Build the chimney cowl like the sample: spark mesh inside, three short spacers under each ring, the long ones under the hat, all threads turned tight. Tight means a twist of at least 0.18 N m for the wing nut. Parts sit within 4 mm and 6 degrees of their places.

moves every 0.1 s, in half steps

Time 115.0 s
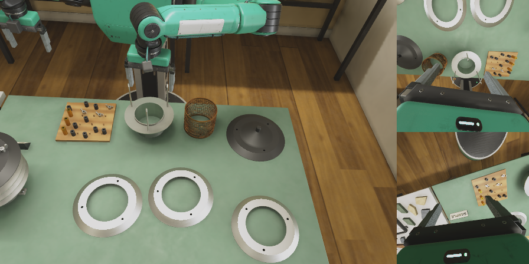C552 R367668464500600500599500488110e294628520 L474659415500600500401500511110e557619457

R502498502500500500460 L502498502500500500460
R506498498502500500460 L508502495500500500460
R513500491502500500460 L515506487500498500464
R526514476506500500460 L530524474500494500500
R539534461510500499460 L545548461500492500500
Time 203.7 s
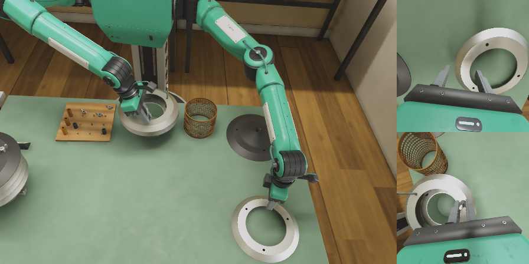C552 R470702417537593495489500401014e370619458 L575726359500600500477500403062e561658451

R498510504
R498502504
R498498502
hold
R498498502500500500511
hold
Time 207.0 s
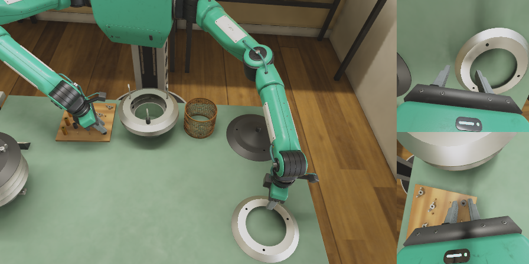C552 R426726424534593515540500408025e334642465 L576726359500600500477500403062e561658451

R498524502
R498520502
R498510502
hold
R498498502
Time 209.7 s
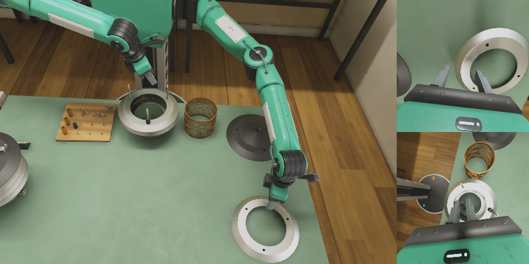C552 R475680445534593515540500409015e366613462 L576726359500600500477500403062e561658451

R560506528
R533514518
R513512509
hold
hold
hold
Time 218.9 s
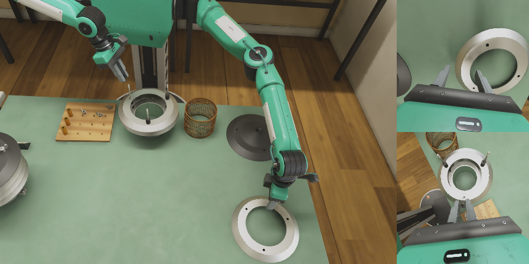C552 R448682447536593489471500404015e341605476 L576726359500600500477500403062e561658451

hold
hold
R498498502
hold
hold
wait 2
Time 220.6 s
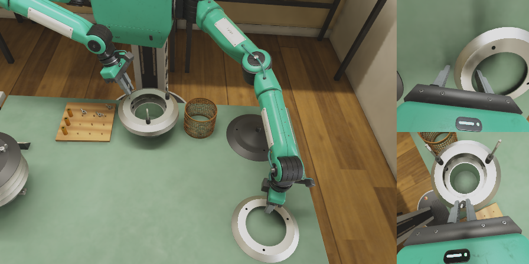C552 R451698445536593490472500404015e346610470 L576735359499600499478499402062e561662451

R498544504e513516485 L498506504
R498526504e507514489 L498504504
R498510502e504508494
Re502504496 L496500504
hold
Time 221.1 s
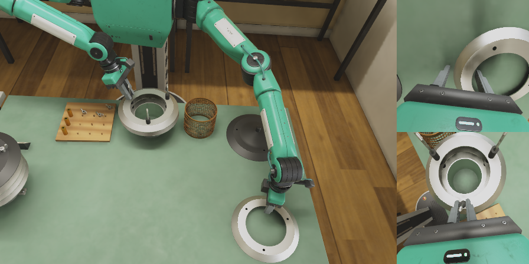C552 R451703446536593490472500404015e348612468 L576736359499600499478499402062e560663450

L496500504500500500460
L496500504500500500460
L498500504500500500460
L498500504500500500490
L498500504500500500490
L496500504500500500490
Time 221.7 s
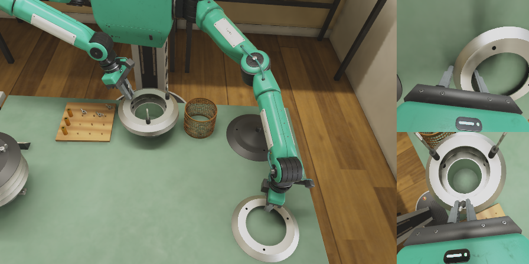C552 R450703446536593490472500404015e348612468 L576736359499600499478499402047e560663450

hold
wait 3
R500498502500500500510
hold
R498500502
hold
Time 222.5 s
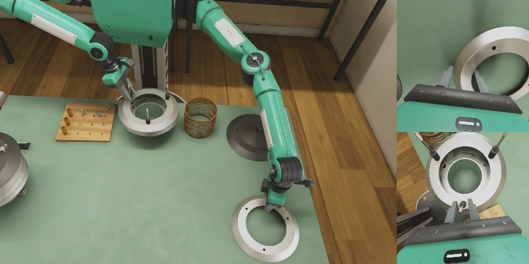C552 R451703446535593490472500404025e349612468 L576736359499600499478499402047e560663450

R490492505 L498488504
R476478508 L498466504
R454474505 L494440504
R430480497 L489420509
R415494482e422522534 L483420515496504500500
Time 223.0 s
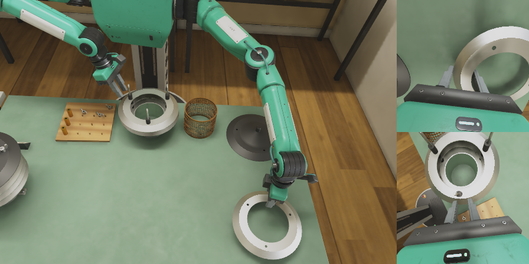C552 R441699445535593490471500404025e338612473 L575726360499600500478500402047e563657452

R410512468e428534529 L475432520496508500500
R411526460500500500500e434542527 L466444528498520500500
R411530456e438546526 L451446538500534500500
R409528458e444544526 L437444549500544500500
R407526458e448542528 L428440557498546502500
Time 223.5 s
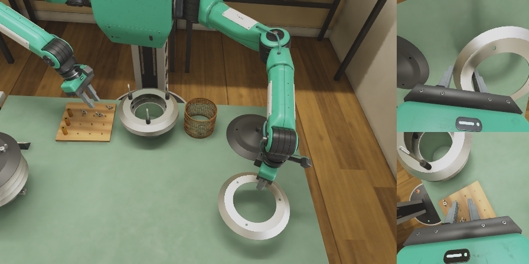C552 R417705434536593490472501404025e319623482 L564710368500600500455500411047e575646462

R409526458498500500500e454542527 L422440562498546502500
R411526458e460540525 L422440562500546502500
R415530460e467536520 L420440562500548502500
R423536463 L420440562500548500500
R444538476 L422442560500548500500
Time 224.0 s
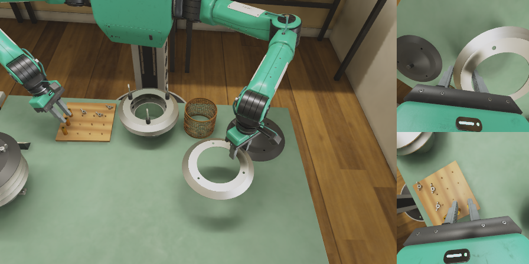C552 R393714423536593490472500404025e308633489 L543695385500600499420500440047e582639471

R473536490 L422444560500548502500e501476508
R492528499 L424450559500548502500
L428458557500548502500
L424466559500546502500
R500498502 L418472564502542502500
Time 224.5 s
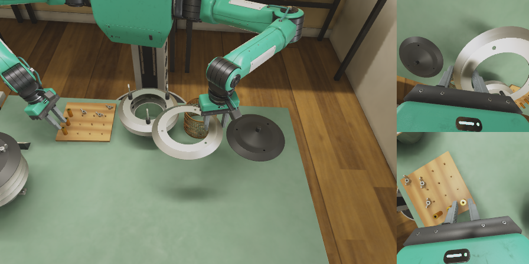C552 R389720421536593490472500404025e307637489 L523683401500600499402500482047e583634473

L411476568502542502500e485484489
L409482571500544502500e481482485
R500498502 L409490571500546502500e477482482
L411494570500546502500
L418496564502542502500
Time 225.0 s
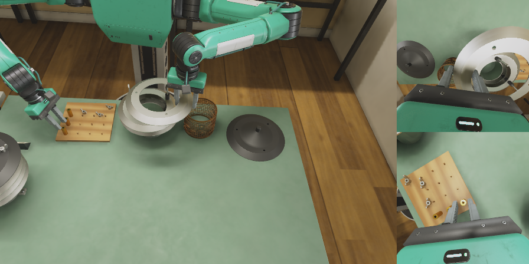C552 R389720421536593490472500404025e307637489 L501680418501600499402501520047e578630469

L432498553502536502500
L452504537500526502500
L471514522500514502500
L487516511502506502500
L496508504
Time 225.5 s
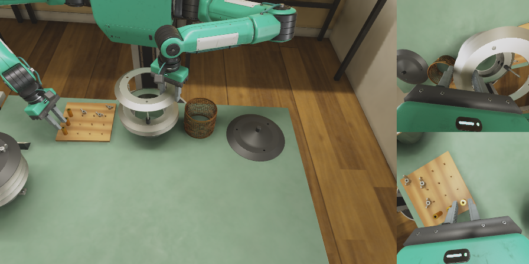C552 R389720421536593490472500404025e308637489 L488683428501600499410501544047e573629465

hold
hold
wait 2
L500498500
R502498502 L502498500
hold
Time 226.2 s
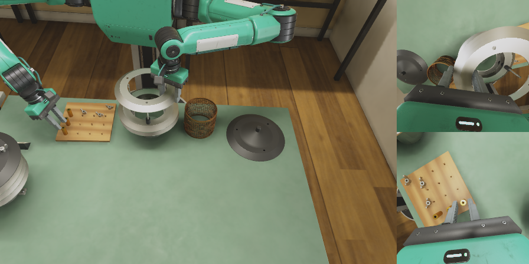C552 R390720421536593490472500404025e308637489 L488683428501600500410501544047e573630465

hold
hold
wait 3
L498510504502500504500
L496524504504502504500
L498528504e496508494
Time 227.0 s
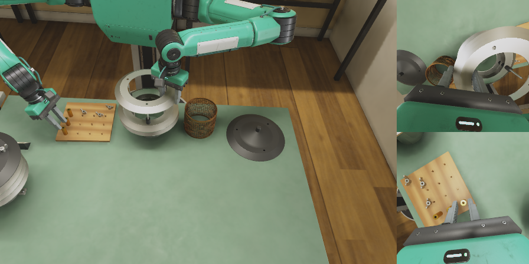C552 R390720421536593490472500404025e308637489 L488686428500600501410499544047e574631464

L498524502
L498516502
L500512504
L500510504
L500508502
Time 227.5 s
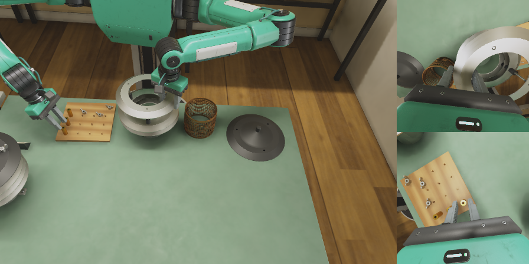C552 R390720421536593490472500404025e308637489 L487692428500600501410499544047e573633464

L500504502
hold
hold
hold
R500508502 L498512502
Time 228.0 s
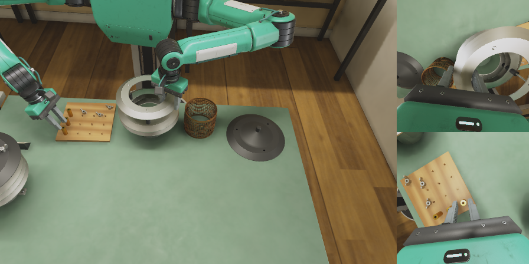C552 R390720421536593489472500404025e308637489 L487693428500600501410499544047e574633464

R500518502 L498530502
R500522502 L500538502
R500520504 L500538502
R500518504 L500528504
R500516502 L500516504
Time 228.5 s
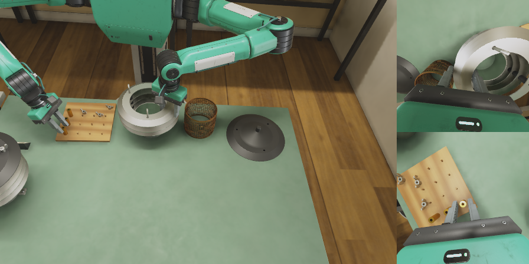C552 R390726421536593490472500404025e308639488 L487703428500600501410499544047e573638462

R500510502 L500506502
hold
hold
R500498502500500500475
hold
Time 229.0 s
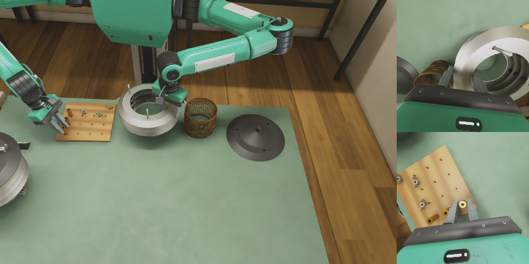C552 R390727421536593490472500404015e308640487 L487704428500600501410499544047e574638462

hold
hold
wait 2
L498498502500500500513
hold
hold
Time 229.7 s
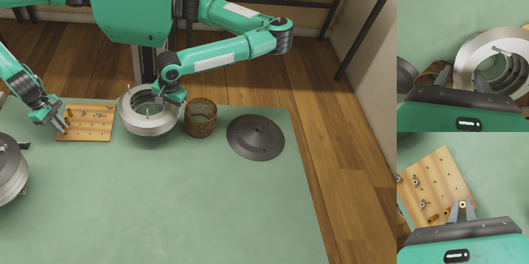C552 R390727421536593490472500404014e308640487 L487704428500600501410500544060e573638462

hold
R500486502e502490500 L502488502
R500464502 L502468502
R516440501 L504442504e501472508
R540426501 L510418505e503464514
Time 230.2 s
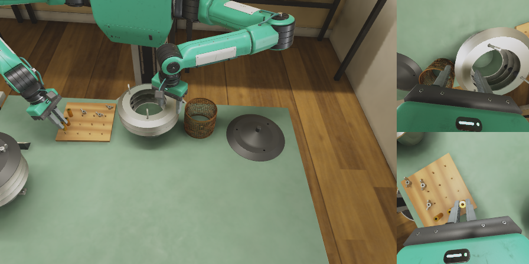C552 R392718421536593490472500404014e308636488 L488694428500600501410499545060e574635463

R566426499 L533426508500494500462
R588436498 L569462515500488500500
R600444497 L596498521500484500500
R604446497e569460453 L604522525498482500500
R602446497 L602534525498482498500
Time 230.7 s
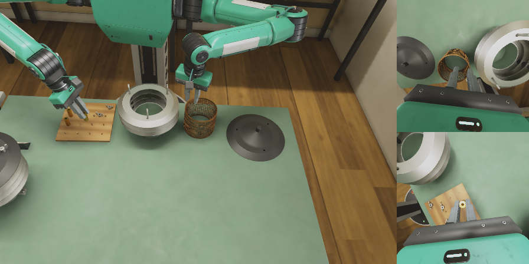C552 R417702420536593490472500404014e322625478 L509690433499600500405499532022e588637478

R598446499 L600534525500482498500e558538578
R596448497 L592536524500484500500e550534579
R598446497 L584538520500484500500
R598446497 L563540516500488498500
R598446497 L531542510
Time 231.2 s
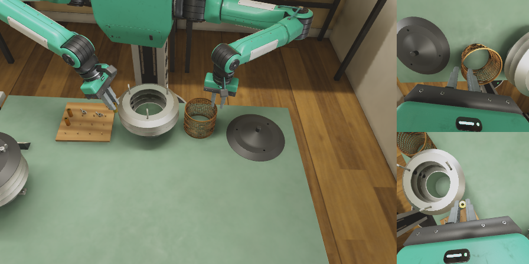C552 R443689419536593489472500404014e343616469 L531701437499600500402499520022e601648499

R594448497e583474476 L506530504
R592450498e585474482 L498512502
R578462499
R554484500
R528496500
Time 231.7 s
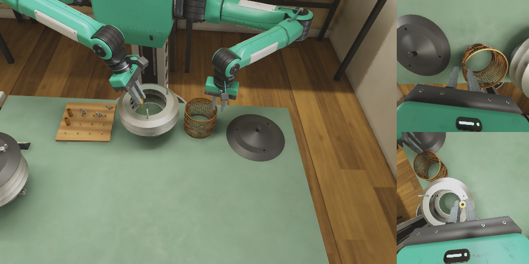C552 R466679418536593489472500404014e363611464 L532705438500600500402500519022e601649500

hold
hold
hold
hold
hold
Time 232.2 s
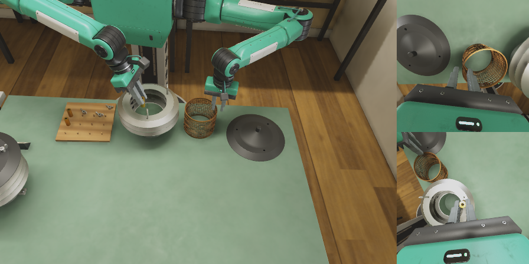C552 R467679418536593489472500404014e364611464 L532705438500600500402500519022e601649500

hold
R496500502
hold
hold
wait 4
R508500501
